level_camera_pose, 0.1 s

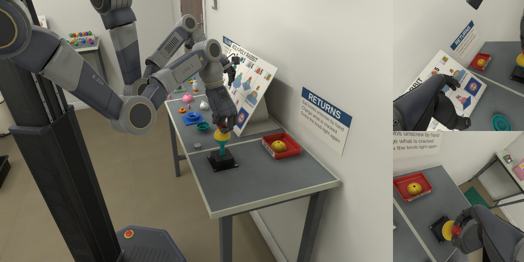R 52 457 769, -17 95 26, 54 31 -78, 19, tips 15 30 124, 24 65 124, 6 63 125, -10 43 56, -22 42 51. L 59 404 1009, 0 100 0, -99 0 16, 74, tips 15 -2 124, 24 -91 125, 7 -91 125, -10 -40 66, -21 -39 59. Base. Camera 613, -3 53 85, 100 7 0
R513614442483595526554531422019t500500500i500500500m500500500r500500500l500500500 L515601502500600500401500516074t500500500i500500500m500500500r500500500l500500500 B500500500

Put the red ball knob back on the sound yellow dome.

R513614442497595531511531406004t503520493i498489497m501493497 Lt500501500
